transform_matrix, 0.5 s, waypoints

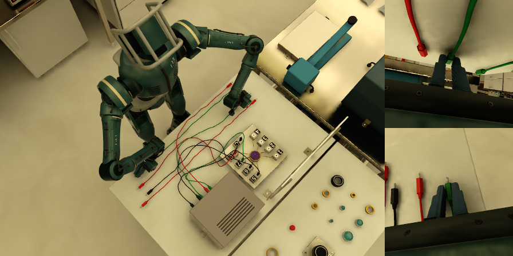R 265 -348 21, 1 -74 -67, -100 -1 0, 12. L 353 382 20, 1 73 -68, -100 0 -1, 12. Base. Camera 786 -447 1783, -27 25 -93, 69 72 -1
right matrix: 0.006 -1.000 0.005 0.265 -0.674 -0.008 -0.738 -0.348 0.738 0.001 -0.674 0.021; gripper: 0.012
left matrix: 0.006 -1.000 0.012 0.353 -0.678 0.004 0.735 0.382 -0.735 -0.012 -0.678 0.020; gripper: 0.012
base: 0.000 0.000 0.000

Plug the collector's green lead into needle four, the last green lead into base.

right matrix: 0.281 -0.908 0.310 0.319 -0.608 -0.418 -0.675 -0.277 0.742 0.001 -0.670 0.130; gripper: 0.000
left matrix: 0.202 -0.978 0.051 0.386 -0.912 -0.169 0.373 0.340 -0.356 -0.122 -0.926 0.114; gripper: 0.000
